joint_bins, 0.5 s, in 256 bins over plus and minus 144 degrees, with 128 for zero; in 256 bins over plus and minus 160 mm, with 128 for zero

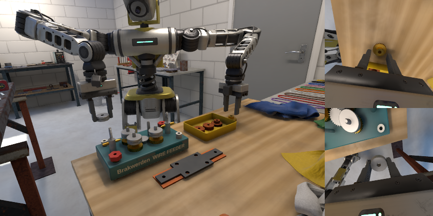R joints 108 36 -118 106 -80 70 34, 426 -147 112, 0 0 -100, 51 -86 0, 43. L joints 53 93 -75 131 76 -72 -19, 277 360 48, 0 0 -100, 86 51 0, 44. Torso joints 395. Base. Camera 1008 39 327, -95 3 -32, 5 100 -5

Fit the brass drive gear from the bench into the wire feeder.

128 128 128 128 128 128 128 77 126 127 126 126 126 131 128 102 128 128 128 128
